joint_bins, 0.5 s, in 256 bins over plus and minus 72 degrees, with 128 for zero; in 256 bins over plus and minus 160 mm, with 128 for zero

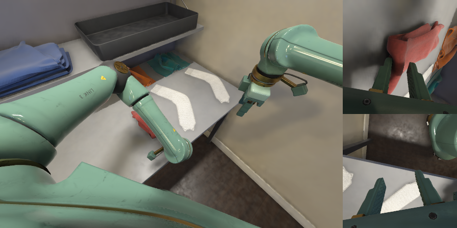R joints 95 34 -87 101 127 -113 22, 478 -137 215, 0 0 -100, -99 13 0, 50. L joints 85 8 -130 113 99 -136 128, 383 159 35, 51 56 -65, 44 47 76, 26. Torso joints 335. Base. Head 17 54. Camera 137 22 561, 55 17 -81, 30 -95 0

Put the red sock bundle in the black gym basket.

128 128 128 128 128 128 128 116 132 122 128 132 139 125 136 60 128 128 128 128 128 128
